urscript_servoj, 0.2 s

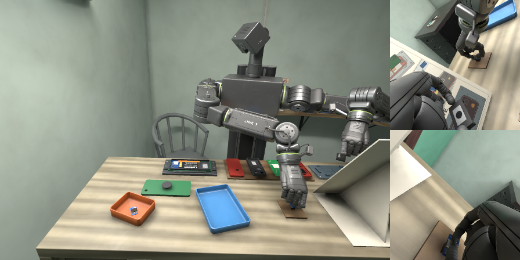R joints 89 -9 -95 70 55 -68 68, 549 191 20, 3 0 -100, 95 32 3, 2, tips 14 28 90, 16 48 92, 5 37 56, -8 34 51, -18 33 45. L joints 136 97 -116 134 -95 73 -157, 395 327 122, 0 0 -100, -96 28 0, 21, tips 15 -16 92, 15 -60 92, 5 -38 53, -9 -36 47, -19 -35 43. Torso joints 667. Base. Camera 1083 74 441, -87 -30 -38, -34 94 2
servoj([1.5575, -0.1598, -1.6604, 1.2133, 0.9641, -1.1859, 1.1945]) # right
rq_move(249) # right
set_thumb([0.014, 0.028, 0.090]) # right
set_index([0.016, 0.048, 0.092]) # right
set_middle([0.005, 0.037, 0.056]) # right
set_ring([-0.008, 0.034, 0.051]) # right
set_little([-0.018, 0.033, 0.045]) # right
servoj([2.3661, 1.6954, -2.0314, 2.3386, -1.6572, 1.2731, -2.7345]) # left
rq_move(189) # left
set_thumb([0.015, -0.016, 0.092]) # left
set_index([0.015, -0.060, 0.092]) # left
set_middle([0.005, -0.038, 0.053]) # left
set_ring([-0.009, -0.036, 0.047]) # left
set_little([-0.019, -0.035, 0.043]) # left
set_torso([0.667])
set_base([0.000, 0.000, 0.0000])

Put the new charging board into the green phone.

servoj([1.5792, -0.1582, -1.6385, 1.2171, 0.9828, -1.2068, 1.1804]) # right
rq_move(255) # right
set_thumb([0.015, 0.033, 0.088]) # right
set_index([0.016, 0.044, 0.089]) # right
set_middle([0.005, 0.036, 0.055]) # right
set_ring([-0.008, 0.034, 0.049]) # right
set_little([-0.018, 0.033, 0.044]) # right
rq_move(238) # left
set_thumb([0.015, -0.031, 0.086]) # left
set_index([0.016, -0.046, 0.086]) # left
set_little([-0.018, -0.035, 0.044]) # left
set_base([0.000, 0.000, -0.0002])
